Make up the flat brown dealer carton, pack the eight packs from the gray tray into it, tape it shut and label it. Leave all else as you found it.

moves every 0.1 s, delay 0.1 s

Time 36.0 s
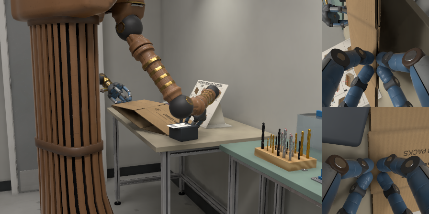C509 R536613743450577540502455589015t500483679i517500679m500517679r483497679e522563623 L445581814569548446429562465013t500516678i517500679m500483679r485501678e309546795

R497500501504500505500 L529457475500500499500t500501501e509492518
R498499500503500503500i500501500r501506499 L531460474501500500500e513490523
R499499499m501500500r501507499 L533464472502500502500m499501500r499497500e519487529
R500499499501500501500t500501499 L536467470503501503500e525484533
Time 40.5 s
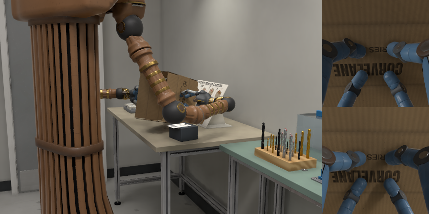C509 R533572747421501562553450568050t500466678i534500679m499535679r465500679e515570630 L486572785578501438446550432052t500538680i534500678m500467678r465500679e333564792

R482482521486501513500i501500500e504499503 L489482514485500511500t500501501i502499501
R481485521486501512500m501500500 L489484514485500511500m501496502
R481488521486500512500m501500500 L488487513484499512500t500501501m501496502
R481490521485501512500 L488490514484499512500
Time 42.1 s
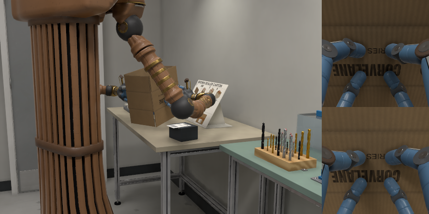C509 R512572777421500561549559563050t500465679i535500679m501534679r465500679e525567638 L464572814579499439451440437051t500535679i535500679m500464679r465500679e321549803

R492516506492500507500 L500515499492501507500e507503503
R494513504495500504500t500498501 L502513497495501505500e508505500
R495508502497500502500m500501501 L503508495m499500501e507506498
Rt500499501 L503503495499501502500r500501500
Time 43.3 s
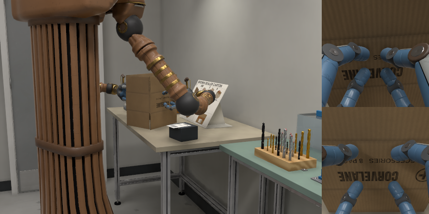C509 R513572772422515561552570549082t500448680i548500679m500549679r452500679e530561633 L461571822575509434455434440028t500523679i525500679m500476679r476500679e323545809

R499459478487499483500t500487499i517500500m500516499r483500499e531464483 L508455525518513506500t500485492i477500487m500523487r523500487
R496457484486500482500t500485500i518500500m500517500r482500500e530466495 L510453524519514506500t500498500i497500500m500502500r503500500
R496456492486500482500t500487500i515500500m500515500r485500500e540455506 L512453523519515506500t500495498i493500497m500507497r507500497
R495455498487499482500t500492500e549441517 L513455521518515505500t500489494i484500490m500516490r516499490
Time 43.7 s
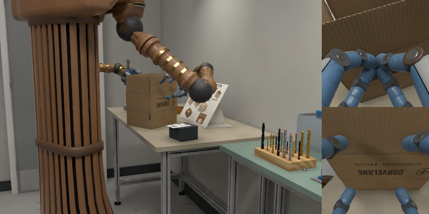C509 R512556764431547554570563535120t500430679i569500679m500569679r431500679e544545624 L464552833559534427448447433008t500515676i513500676m500487675r487500676e331520830

R494456503487499483500e548437528 L517459518516515505500t500502502i504500503m500496503r496500503
R493457506488500484500e538448540 L520462515515516505500t500504503i504499503m500496503r496499503
R491459507488500485500e532450546 L525464512514516505500t500503502m500497502
R489462507488500485500 L529468508514516505500i501500501r499500501
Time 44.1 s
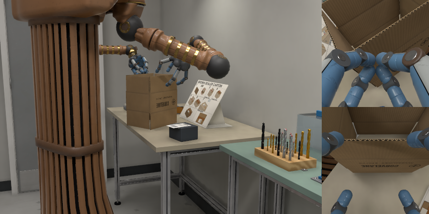C509 R511538765446573542584548524132t500424679i575500679m500576679r425500679e563519635 L472536841537556426435459436010t500516678i514500677m500486677r486500677e349496844

R486466506488500483500 L534472504514517506500t500494497i492500496m500508496r508500496
R479474502487499482500 L539479500514519506500t500489494i484500491m500515491r516500491
R472483499487499482500 L543486495513520506500t500503502i504500502m500496503r496500502
R466493496487500483500 L544494490512519507500t500505503e586473487
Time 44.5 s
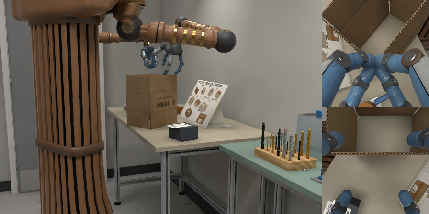C509 R504525767468592525595528516132t500424679i575500679m500576679r424500679e574490657 L487525843512573433422465448003t500512676i510500675m500489675r489500676e378478848

R462500494487500484500 L543501487512519507500e582477479
R462504492488500484500 L540506485511518507500e580485473
R462507491488500484500 L539510484510517507500m500499500
R470505493491499488500 L529508487508513505500
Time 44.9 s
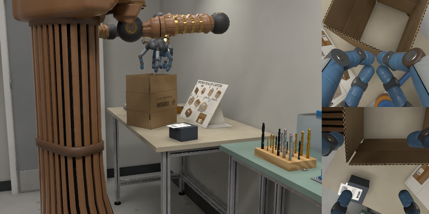C509 R489526764493600506599506512132t500424679i575500679m500576679r424500679e571467686 L505526839487582445413463466014t500517679i516500678m500484679r484500678e413468840

R485502497496499495500e490489524 L512506493505506502500
Re499498503 L501503498
hold
L498500498500500500500
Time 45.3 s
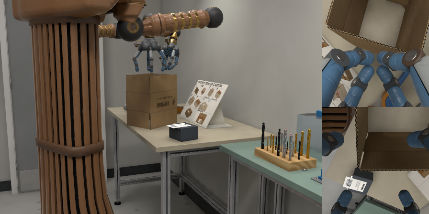C509 R484528763501600500599499513132t500424679i575500679m500576679r424500679e566458700 L511528836479585451412462472014t500517679i516500678m500483679r483500678e427467833

R499500499
hold
R498509500 L498511498
R497526502 L495531496
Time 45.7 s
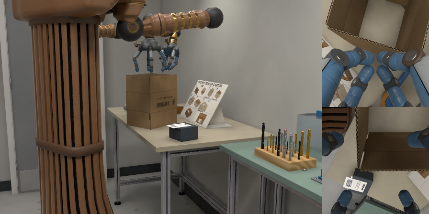C509 R484528763500600500599500513132t500424679i575500679m500576679r424500679e566459700 L511529836479585451412462472014t500517679i516500678m500483679r483500678e427467833

R499533506 L492541492499500500500
R503527511 L489535487497500501500e496520503
R506517515e499510504 L485525482495500502500
R509509518 L482518478494500502500
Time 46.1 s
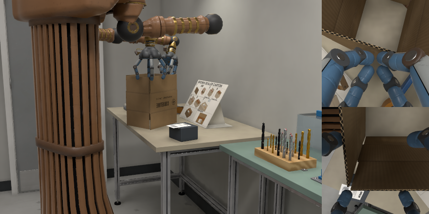C509 R485541767500600500599500513132t500424679i575500679m500576679r424500679e566467702 L507544832478583448412460474014t500516679i516500678m500483679r483500678e424475835

R511506521 L480515476492500503500
R514507522 L481516478490500504500
R515510522 L485519481489500505500t500506503
R515513521t500503500e498508505 L489521485489500504500t500507504
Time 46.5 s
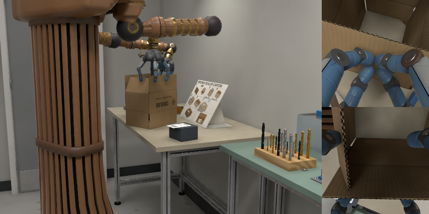C509 R490544776500600499599500513135t500421679i575500679m500576679r424500679e565469704 L500551823474575439414453479010t500513677i516500678m500483679r484500678e418483838

R514516519t500505500e497508506 L492520488491500504500t500505503
R513519517t500506500e498511504 L494516491493500503500t500501501r497499503e509515493
R510520513e498513504 L496512494495500502500t500499499e512512493
R507520510t500506500e498512504 L498507497497500501500t500498499m499497502e511510493
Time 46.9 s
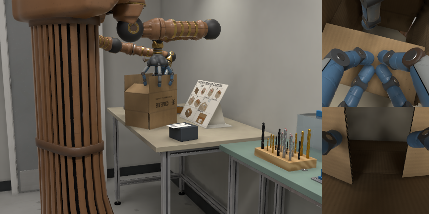C509 R496552784500600499599501513134t500422679i575500679m500576679r424500679e564473706 L497558819471565430417447485014t500519680i516500678m501486677r487500677e419491836

R505520507 L498505497r494499503e510508495
R504519505t500505500 Lm499496503r493499503e506505496
R502514503 L502492505501499501500t500502499i503500500m498491502r489499503
R500506501 L509475519501496501500m498490502r488499503
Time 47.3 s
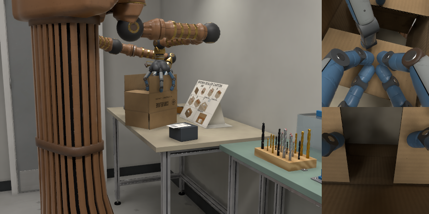C509 R498560787499600500599501513130t500426679i575500679m500576679r424500679e564478707 L497559819471564429417446486013t500517679i517500678m501485679r485500679e420493835

Ri501500500 L511462530502493500500t500502500m500496500r495500500
Rt500501500 L506461533504491499500m501500500r501500499
Ri502501500 L495465533506489499500m501502500r503500499e492476507
Rt500500499 L484468534506486500500r503500499e476476513
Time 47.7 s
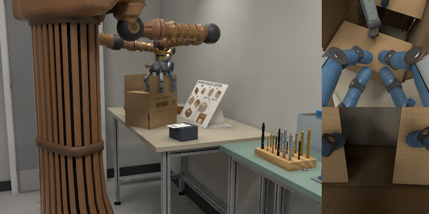C509 R498561787499600501599500513130t500426679i575499679m500576679r424500679e564479707 L501544832479567429419447474021t500519679i519500678m500479679r478500680e423486835

L474476531505485499500e462482518
R498501500t500499500 L465485524505485499500
Ri502501500 L459493515505485499500
Rt500498501 L457501505504485499500
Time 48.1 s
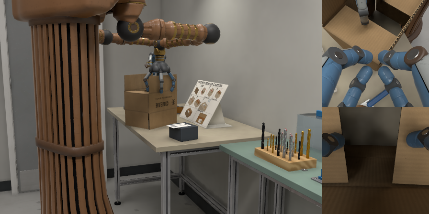C509 R498561788500600501599500513130t500426678i575499679m500576679r424500679e564479707 L489536845495573432428450452020t500520679i519500678m500480679r480500679e403477843

R499501500i503502500 L458510495503485499500e432503509
Rt500498500m499500499 L463515486502486499500e438506504
Rt500498500 L474513486501490499500e455506500
Rt500497500 L488506492e482506499
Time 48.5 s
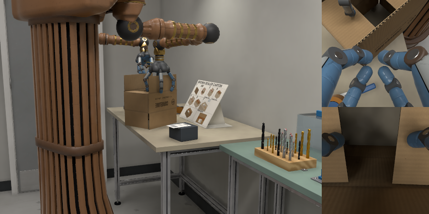C509 R498561788500600501599500513130t500426679i576500679m500576679r424500679e564478707 L473541843510577436439454435020t500520679i519500678m500480679r480500679e372476848

L499500497
Ri502500500
hold
Rm501500501
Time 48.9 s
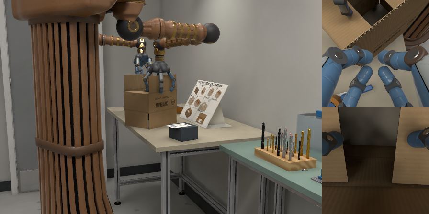C509 R498561788500600501599500513133t500423679i576500679m499576678r424500679e563478707 L472541842511576436440454434020t500520679i519500678m500480679r480500679e366478848

Rt500502500i498501500m501496500r502500499 L500499496
R500500497t500505500i495500500m500494500r505500499 L506500487
Rt500505500m500500501r505500500 L514501478501502500500
R502501496t500505500i495499500m500502500 L519502476501503500500e521501501
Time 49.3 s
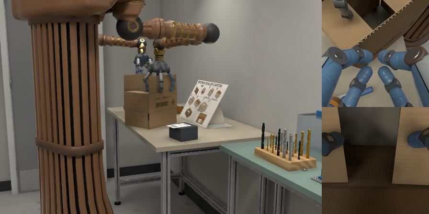C509 R498561788500600501599500513127t500426679i575501678m500572678r428500678e564478707 L473542839511576436440454435020t500520679i519500678m500480679r480500679e366478848

Rt500505500i492499500m500491500r507500500 L522503477500503500500e523503500
R501500497i492499500m500489499r508500500 L523507479500503500500i502500501e525508499
Rt500506500i492499500m500488499r509500499 L523510481500504500500i504500502e528508498
Ri492500500m502488499r509500499 L521516482500504500500i506499504e530511498
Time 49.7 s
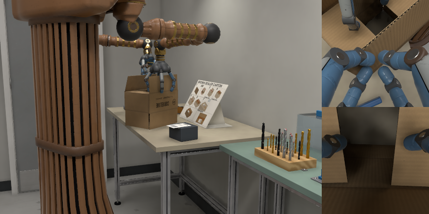C509 R499561788500600501599500512121t500430679i569500678m498570679r433500679e564478706 L482544830508577436437454437020t500520679i515501676m500480679r480500679e374479848

R498500498t500506500i492500500m502487499r509500499 L519520484500504500500i508498504e527513497
R498498498i493500500m502486499r510499499 L516522487500504500500i507497504m501498501e524514496
R497495497i496500500m501488499r508499500 L513523490500504500500i506497503m501496502e524513496
R495487495t500499500i501500500m502494499r501499500 L509521492i505497502m501493503
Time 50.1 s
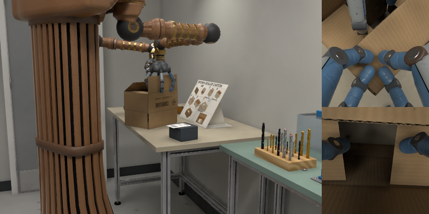C509 R499561787500600501599500512110t500436679i561500678m497565679r439500678e564478706 L490552825504576435433454442014t500520679i520501679m499486676r480500679e385483847

R494478494t500497500i504500500m503498499r497500500 L505518494501502500500m501491504
R492470493t500498501i504500501m504501500r494500501 L502513496i498500499m501490505
R490467494t500496500i507500500m504506500r491500500e498481503 L501510497i497501498m501488505r498497502e507506498
R491474497m504506500r493500500 Lm500488505r497496502e505507498
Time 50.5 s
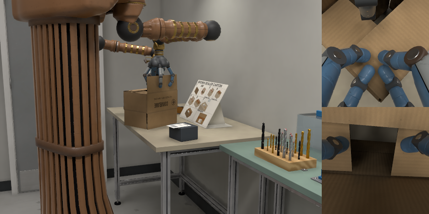C509 R497551785500600501599500512114t500434679i565500679m498567679r436500679e564475706 L492558824502577436432454443015t500520679i522499680m501485676r483503677e389486846

R494487499i504500500 Li498501499m499488505r495496503
Rt500499500 Lm499488506r494495503
Lm499487506
R500500499500500500500m503496499 L500500499m498486507r493495504
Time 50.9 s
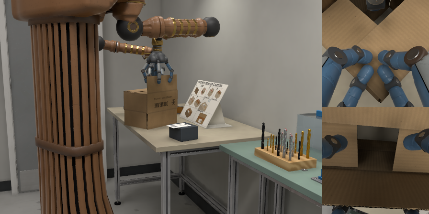C509 R495547785500600500599500512124t500431679i570500679m499574679r431500679e564470707 L492558823502577436431454443016t500520679i520500679m501484677r484502677e389487846

Lm498485507r492494504
Rm503495500
hold
Rm502494500 L500503499m499487505r493495502
R500499499m502494500
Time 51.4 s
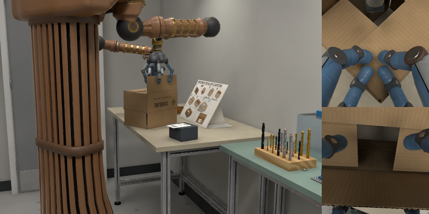C509 R495547785500600500599500512123t500430679i570500679m501573679r430500679e564470707 L492557823502577436431454443019t500520679i520500679m500481679r481500679e389487846

R497494500m502494500 L501506499m499486505
R493486501m501494500 L501510499r494495503
R488487505500499500500 L501510499
R483493510m502494500 L500509499
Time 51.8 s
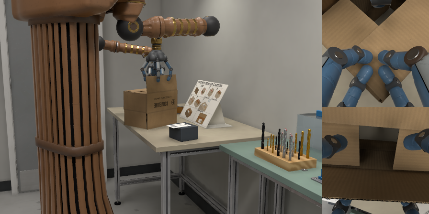C509 R493543785500600500599500512121t500430679i570500679m499571679r430500679e563469708 L492558824502577436432454443017t500520679i520500679m502483678r482502677e389487846

R481502513 Lm496484506r491492504
R481510514m505492499e488506521 Lm495483507
R483516513m507491499e489509519 Lm495482507r490491505
R486520511m508492499e491512514 Lm496481508r489490505
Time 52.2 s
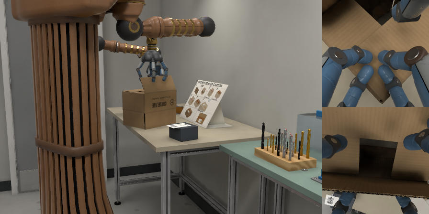C509 R486545790501600500599499512122t500430679i570500679m497572679r430500679e559470716 L492558824502577436432454443016t500520679i520500679m501484677r483503677e390487846

R490524507m508492500e495515509 Lm496480508r489490505
R494525503m506493500e497517505 Lm496480508r488489505
R498523501 Lm495479509
R499523499m501495501 Lm495478509r487488506
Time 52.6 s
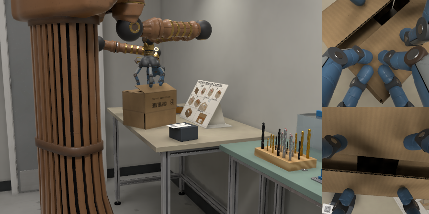C509 R482555793502600500599498512117t500430679i570500679m504567678r430500679e555474721 L492558824502577436431455443017t500520679i520500679m502483677r483503677e390488846

R501516499m500497501 Lm494478509r486488506
Rm499498501 L500509499500501500500m494477509
Rm498500501 Lr485488505
Rm497501501r499500501 Lm493476508
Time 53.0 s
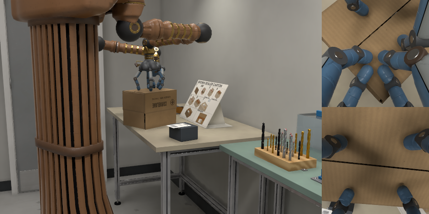C509 R482559793501600500599499513115t500430679i570500679m505565678r431500678e555477721 L492558823502577436431455444017t500520679i520500679m501483678r483502678e390488846

R500503499m496502501 Lr484487506
Rm495503501 Lm493475509r483487506
Rm495504500 L500508500t500501500i501500500m493474509r482487506
Rm495504500 L503498506501502499500t500507500i507500500m492467508r475487506e509495499
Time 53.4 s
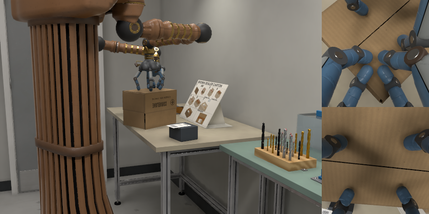C509 R482559793501600500599499513116t500430679i569500679m502566679r430500679e555478721 L492558823502577436431455444018t500520679i520500679m501482678r483501678e390488846

Rm496505500 L507484514503505498500t500512500i512500500m493460506r467487504
L511483521506510497500t500515500i515500500m494458502r464491501
L515491524508515495500m500485498r474497499
Rm499503500 L519503526510521493500m505511496r487501499e541493489
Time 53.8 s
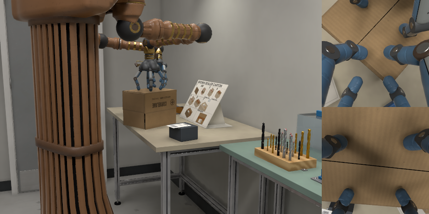C509 R482559794501600500599499513119t500430679i569500678m498569679r430500679e556477721 L496552831498580440423461449072t500534679i532500678m494443683r451489681e395483845

Ri501501501m500503500 L520517526512525493500m505520497r511509499e548496486
Ri502501501r500501501 L519531524513527494500m503516497r519510498e549503483
Rm501503500 L517541522514528494500e543511482
L515545519513529495500m501504499r509503499e541514480
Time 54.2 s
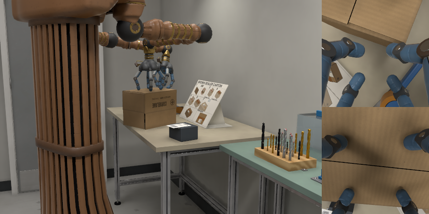C509 R482559793500600500599500513121t500430679i570500679m498571679r431500679e556478721 L504563843488589457406476477057t500537679i536500679m499461679r457498680e413482840

Rm501501500 L512548515512529497500e540517479
Rm501499500 L511546513511527498500e535518478
Rm501498500 L509542512511525499500e530518479
Rr498501500 L505528508508517499500e521513486
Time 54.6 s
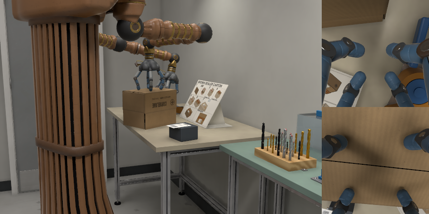C509 R482559793500600500599500513122t500430679i570500679m499572679r431500679e556477721 L509583851478595478403481515054t500537679i536500679m500463679r463500679e428489832

Ri501501501m501498500 L501512503
hold
Rm501498500 L498499500501500500500
hold
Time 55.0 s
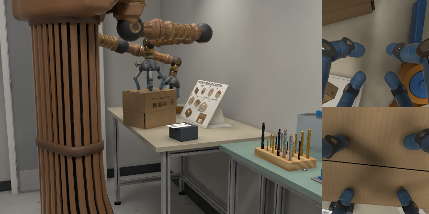C509 R482559793500600500599500513121t500430679i570500679m500571679r431500679e556477721 L510588853477596485405481524054t500537679i536500679m500463679r463500679e432491829

Rm500498500
R501504498
R502504497 B500502500
R503504497r498501501 B500504499
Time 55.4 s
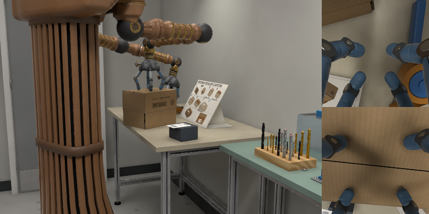C509 R482559793500600500599500513120t500430679i570500679m500570679r431500679e556477721 L510588853476596485405480524054t500537679i536500679m500463679r463500679e432491829

R503504497i501501500 L499499499 B499505499
R504504496 B499506499
R506504495r498501501 B499508499
R507504494i501501500 B499509498
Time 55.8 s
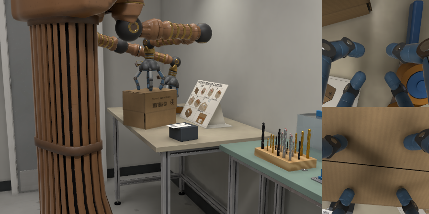C509 R482559793500600500599500513119t500430679i570500679m500569679r431500679e555477720 L509588854476596485405480524054t500537679i536500679m500463679r463500679e430491830

R507504494500500500500 B499510498
R508504493500499500500 B499512497
R509504493 B499513497
R509504493m500501500r497501500 B499513497
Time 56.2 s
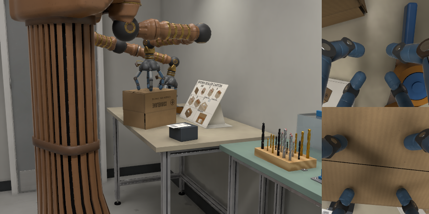C509 R482559793500600500599500513119t500430679i570500679m500569679r431500679e554478719 L506588856476596486405480525054t500537679i536500679m500463679r463500679e428491832

R510504492500500500500e505500491 B498514498
R511504492 B498515497
R511503492500499500500 B498516497
R511503491 B498516497
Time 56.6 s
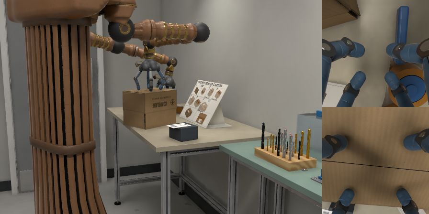C509 R482559793500600500599500513119t500430679i569500678m500569679r430500679e551477716 L502588858476596486405480526054t500537679i536500679m500463679r463500679e424492836

R511504491i502501501m500501501 B498516497
R511504491r498500501 B499516497
R511504491 B499516496
R511504492499499500500i502500501 B498516496
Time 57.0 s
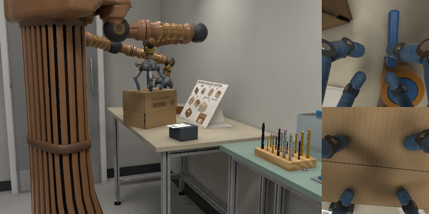C509 R482559793500600501599500513119t500430679i569500679m500569679r430501679e548477714 L498588861476596486406480527054t500537679i536500679m500463679r463500679e419492840

R511504492m500502500e505500489 B498516497
R510504491m500502500 B499515497
R509504492i503500501 B499514497
R510504493m500502500 B498514498
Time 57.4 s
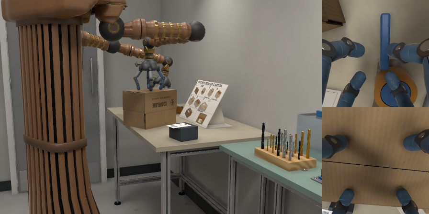C509 R482559793500600500599500513119t500430679i569501679m500569679r430501679e545476711 L494588864476596486406480528054t500537679i536500679m500463679r463500679e416491843

R509504493500499500500 B498513498
R507504493 B499511497
R507504494m500501500r499500501 B499510498
R507504494i503500500m500499500 B499509498
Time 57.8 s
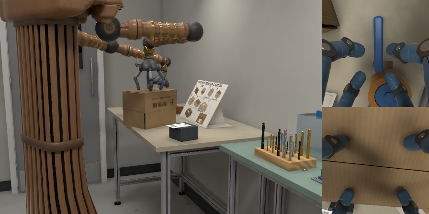C509 R482559793500600501599500513121t500430679i569500679m500571679r430500679e542476709 L491588867476596486406480529054t500537679i536500679m500463679r463500679e412491846

R505504495 B499508498
R504504496 B499507499
R503504496500500500500 B500505499
R502504497 B500503499
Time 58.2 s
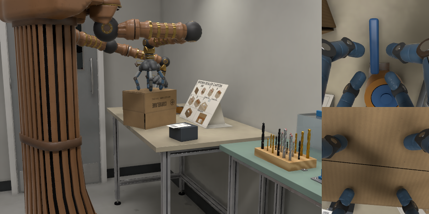C509 R482559794500600500599500513120t500430679i570500679m500570679r430500679e540476708 L489588868476596486406480529054t500537679i536500679m500463679r463500679e410491848

Ri503500500
Rr498500500
R500503498500500500500
hold
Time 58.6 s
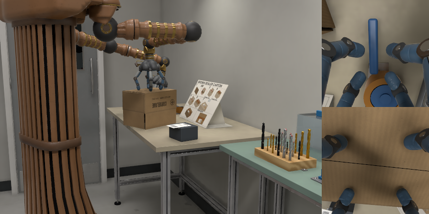C509 R482559793500600500599500513120t500430679i570500679m500570679r431500679e539476707 L489588868476596486406480529054t500537679i536500679m500463679r463500679e409491849

hold
R499499499i502501501r497501500 L498520497
L497539496500499500500
Ri500501500 L497543496
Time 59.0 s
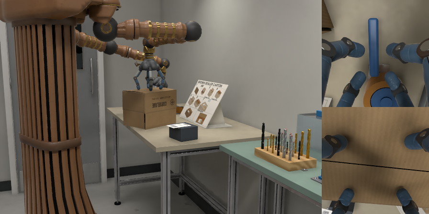C509 R482558793500600500599500513120t500431679i572500679m500570679r429500679e539476707 L489594868475596486406480529054t500537679i536500679m500463679r463500679e410493848

Ri498500500r501500500 L498535497501499499500t500497500i498500500m500503500r503500500
L498528497t500495500i496500500m500505500r505500500e512517486
R499503499i498500500 L498521499t500495500i496500500m500505500r505500500
Ri498500500 L499511499t500495500i495500500m500505500r505500500
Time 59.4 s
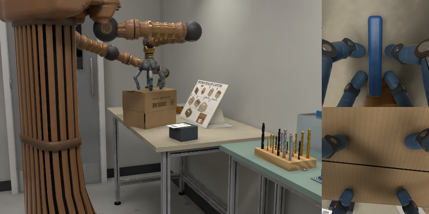C509 R482558793500600500599500513120t500430679i572500679m500570679r429500679e539476707 L489609867476596486406480527047t500533679i534500679m500466679r467500679e413503843

Ri497500500 Lt500495500i495500500m500505500r505500500
Lt500495500i495500500m500505500r505500500
Lt500495500i495500500m500505500r505500500
Lt500500499i495500500m500501500r505500500
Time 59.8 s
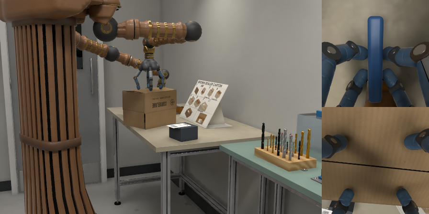C509 R482558793500600501599500513120t500430679i571500679m500570679r430500679e539476707 L489611867476596486406481527037t500528679i529500679m500471679r472500679e414505842

Lt500498499i499500499m500502499r501500499
Ri497499500 Lt500491496i489500494m500513494r511500494
Rt500500501 Lt500483492i479501488m499523488r521499488
Lt500479489i472501484m499529483r528499484
Ri498500499 Lt500481490i473503485m497527484r524497486
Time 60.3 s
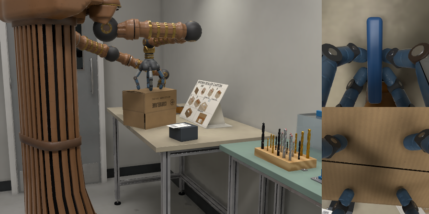C509 R482558793500600501599500513120t500430679i569500679m500570679r430500679e539476707 L489611867476596486406481528029t500524678i525498677m502475678r478502677e414505842

Ri501500500 Lt500483490i474505485m495526485
Lr520495488
Li475507485r520494488
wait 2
Rt500499499 L498497499i474508485m493525485r520493488
hold
Li474509485r520492488
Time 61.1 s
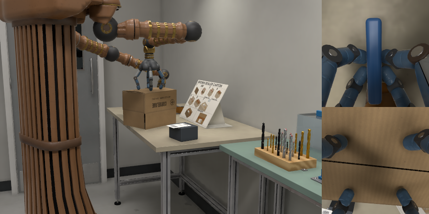C509 R482558793500600500599500513120t500430679i569500679m500570679r430500679e539476707 L489611867476596486406481528027t500523677i524497677m503476677r480503676e414505842

Ri501501500
Li475510485m492526485r520491489
Rr501500500 L498489499
Ri502501500 L497473498t501483490i474511485r520490488
